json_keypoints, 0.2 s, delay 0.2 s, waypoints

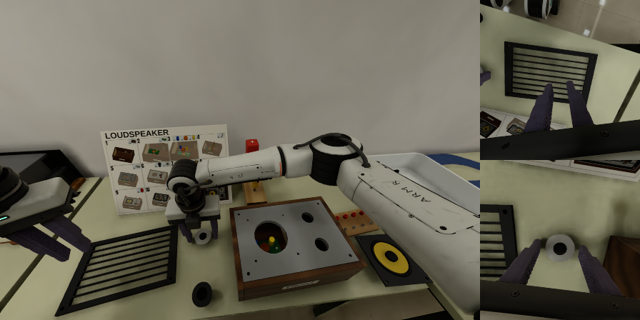R 410 53 807, -1 0 -100, -7 -100 0, 68. L 360 299 951, 0 0 -100, -33 95 0, 24. Base. Camera 154 -16 1309, 76 -15 -63, -19 -98 0
{"right": {"points": [410.5, 52.5, 927.1, 412.7, 96.6, 807.2, 406.4, 8.9, 807.1]}, "left": {"points": [359.9, 299.1, 1071.3, 352.6, 320.1, 951.4, 367.0, 278.2, 951.3]}, "base": [0.0, 0.0, 0.000]}

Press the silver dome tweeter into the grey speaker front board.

{"right": {"points": [409.8, 53.0, 927.1, 411.8, 82.5, 807.0, 408.0, 22.3, 807.3]}, "left": {"points": [359.6, 298.6, 1071.7, 352.9, 320.1, 951.8, 367.0, 278.1, 951.6]}, "base": [-0.7, 0.0, 0.000]}
